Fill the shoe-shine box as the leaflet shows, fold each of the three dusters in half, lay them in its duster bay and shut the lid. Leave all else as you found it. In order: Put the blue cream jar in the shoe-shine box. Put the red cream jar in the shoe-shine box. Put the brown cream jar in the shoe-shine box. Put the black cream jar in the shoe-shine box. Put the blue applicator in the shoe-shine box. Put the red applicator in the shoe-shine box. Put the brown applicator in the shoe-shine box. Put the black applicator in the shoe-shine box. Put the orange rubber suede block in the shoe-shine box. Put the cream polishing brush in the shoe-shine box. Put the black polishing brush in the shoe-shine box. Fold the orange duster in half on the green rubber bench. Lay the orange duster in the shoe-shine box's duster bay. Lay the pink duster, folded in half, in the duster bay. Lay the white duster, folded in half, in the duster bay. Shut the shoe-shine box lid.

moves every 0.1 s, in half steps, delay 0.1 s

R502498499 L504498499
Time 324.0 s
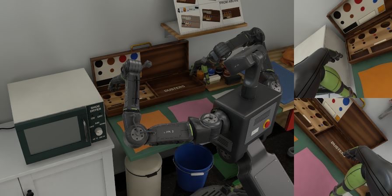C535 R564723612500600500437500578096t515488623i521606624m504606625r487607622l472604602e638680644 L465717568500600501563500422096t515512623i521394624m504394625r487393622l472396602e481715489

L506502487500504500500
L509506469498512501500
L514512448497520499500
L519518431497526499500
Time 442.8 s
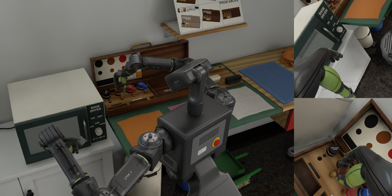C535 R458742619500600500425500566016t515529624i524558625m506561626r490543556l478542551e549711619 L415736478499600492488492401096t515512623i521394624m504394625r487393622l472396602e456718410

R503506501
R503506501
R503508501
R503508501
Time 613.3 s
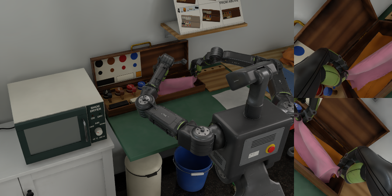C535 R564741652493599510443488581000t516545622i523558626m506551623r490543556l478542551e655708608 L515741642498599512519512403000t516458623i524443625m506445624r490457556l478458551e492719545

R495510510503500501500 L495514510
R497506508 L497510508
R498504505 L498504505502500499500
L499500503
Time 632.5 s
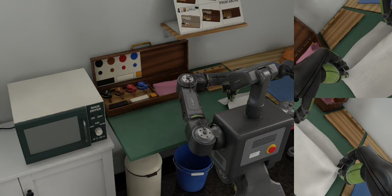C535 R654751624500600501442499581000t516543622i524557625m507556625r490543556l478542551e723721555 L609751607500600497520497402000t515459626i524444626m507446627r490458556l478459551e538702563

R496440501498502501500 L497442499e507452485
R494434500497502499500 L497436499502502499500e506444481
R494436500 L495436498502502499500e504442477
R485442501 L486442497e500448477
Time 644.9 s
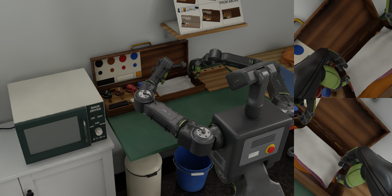C535 R563742653491599513444484581020t515529624i523564625m506564625r490540566l479539559e655711608 L515742640497599515519515403019t515470624i524436625m506436625r490460566l478461559e489709540

R506494487
L500498496
hold
L501498497
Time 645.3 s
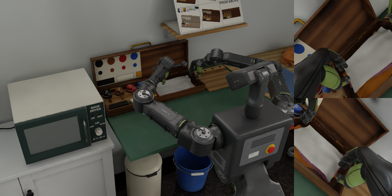C535 R564741650492599512444486581020t515529624i523564625m506564625r490540566l479539559e656711608 L516742639498599514519514403019t515470624i524436625m506436625r490460566l478461559e489708539

hold
hold
R508494488 L496480500505498502500e498488494
R517490478498500501500 L489462500512496504500e493484488
R529484470 L483442500521494505500e489484483
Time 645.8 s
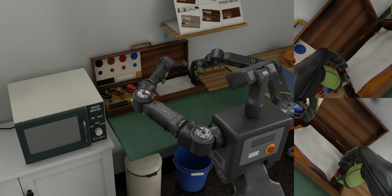C535 R565741649492599512443486581020t515529624i523564625m506564625r490540566l479539559e656710608 L515739639496599516520517403019t515470624i524436625m506436625r490460566l478461559e489707539

R535482463497502499500 L479432501526492505500e488484481
R538480460 L477424502526492507500
R538480460497502499500 L477426502527492509500
R538482460497502497500 L475428507527492509500
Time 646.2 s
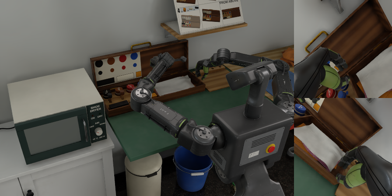C535 R572737641492599510444487582020t515529624i523564625m506564625r490540566l479539559e663709607 L510725640491594533524535409019t515470624i524436625m506436625r490460566l478461559e486703535

R536482461 L474430510526492507500
R537482462497502499500 L470432518524492506500
R540482464497502499500 L471436524523492509500e508488503
R542484465497502499500 L472438528523492509500e512486508
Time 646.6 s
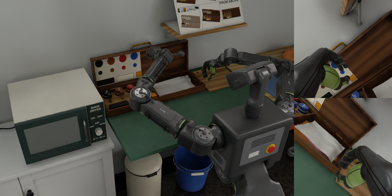C535 R580734633494599509445489583020t515529624i523564625m506564625r490540566l479539559e671707604 L504710644484585549527552419019t515470624i524436625m506436625r490460566l478461559e485701533

R544488464497502499500 L470438528523492509500e512488510
R545488466497502499500 L468438529523492509500
R546488468497502499500 L470442528520494507500
R546490470497502499500 L470456533517494506500
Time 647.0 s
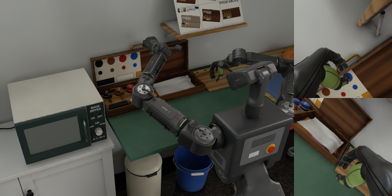C535 R591731625494600508447490584020t515529624i523564625m506564625r490540566l479539559e681706600 L496696652475574562527567431019t515470624i524436625m506436625r490460566l478461559e489698536

R546490468497502497500 L471470537515494505500
R547490467 L473490540510496505500
R544490470499502498500 L474500540508496503500
R536492476 L480506533505498502500
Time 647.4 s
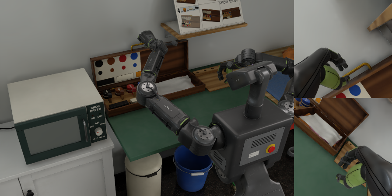C535 R600730620496600507448492585020t515529624i523564625m506564625r490540566l479539559e687706597 L491692660471569566527572437019t515470624i524436625m506436625r490460566l478461559e493699541

R523492483497502499500 L487504522
R513494489 L493500509503498501500
hold
L497498497
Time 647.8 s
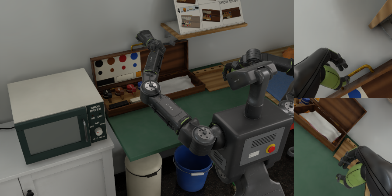C535 R605729617496600506449493586020t515529624i523564625m506564625r490540566l479539559e692707594 L489693665469567567527574439019t515470624i524436625m506436625r490460566l478461559e496700545

hold
hold
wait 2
R497498497
hold
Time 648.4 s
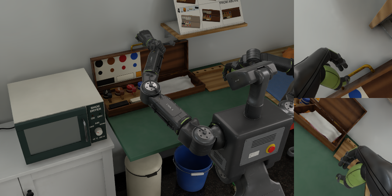C535 R604729617496600506449493586020t515529624i523564625m506564625r490540566l479539559e692707594 L488693665469567567527574439019t515470624i524436625m506436625r490460566l478461559e496701545

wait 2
L499500498
L498502501
L497504503
L496506506
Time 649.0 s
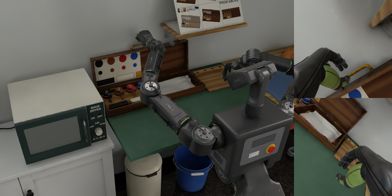C535 R604729617496600506449493586020t515529624i523564625m506564625r490540566l479539559e692706594 L488694666469567567527574439019t515470624i524436625m506436625r490460566l478461559e497701545

L496506506
L496504506
L498504505
L498506505
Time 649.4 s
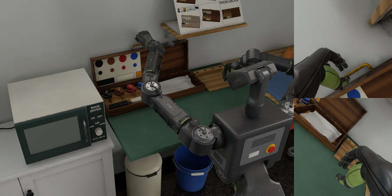C535 R604729617496600506449493586020t515529624i523564625m506564625r490540566l479539559e692706594 L487695667469567567527574439019t515470624i524436625m506436625r490460566l478461559e498702546

L495504504
L495504504
L495506504
L496506506
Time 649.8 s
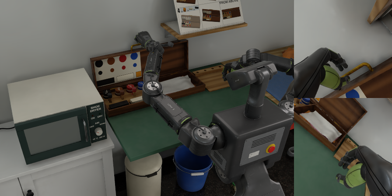C535 R604729617496600506449493586020t515529624i523564625m506564625r490540566l479539559e692706594 L486697669469567567527574439019t515470624i524436625m506436625r490460566l478461559e499703548

L496506506
L495504504
L495504504
L495504504
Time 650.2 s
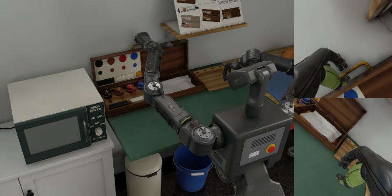C535 R604729617496600506449493586020t515529624i523564625m506564625r490540566l479539559e692706594 L485698671469567567527574439019t515470624i524436625m506436625r490460566l478461559e500703549

L498506505
L497504503
L498502501
hold
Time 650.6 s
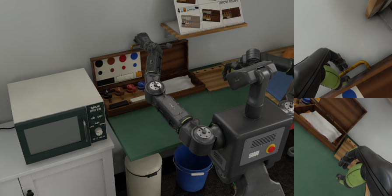C535 R604729617496600506449493586020t515529624i523564625m506564625r490540566l479539559e692706594 L485700672469567567527574439019t515470624i524436625m506437625r490460566l478461559e502704550

hold
Lm500499501
hold
L497498497
R499498498
hold
Lm500498500
hold
Lt500495500i500505500m500504500
L499500498
Lt500495500i500506500m500505500
